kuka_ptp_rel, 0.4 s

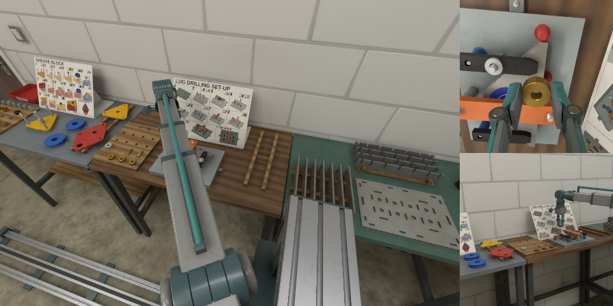R joints 54 97 111 111 1 -97 -62, 446 -550 137, 1 1 -100, 13 -99 0, 31. Torso joints 674. Base. Camera -21 93 786, 20 -67 -72, -96 -29 0

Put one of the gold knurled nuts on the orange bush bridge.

PTP_REL {A1 4.92, A2 -1.53, A3 -6.4, A4 -6.4, A5 0.08, A6 1.44, A7 -10.77}
GRIP(20.7)
